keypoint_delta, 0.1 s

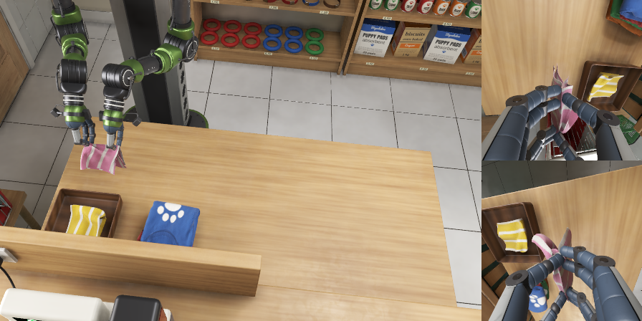R -462 1181 853, 9 97 -20, 15 19 97, 0, tips 0 -5 141, 12 6 144, -12 7 144. L -371 1179 841, -14 97 -18, -7 -19 -98, 1, tips 0 8 143, 12 -10 145, -12 -9 144. Base. Camera 1356, 3 83 56, 100 -4 0

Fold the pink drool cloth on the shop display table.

R488492479501495484500497484t500512494i500489495m500490495 L489492480501496489499497480t500486493i500512495m500510495 B500500500
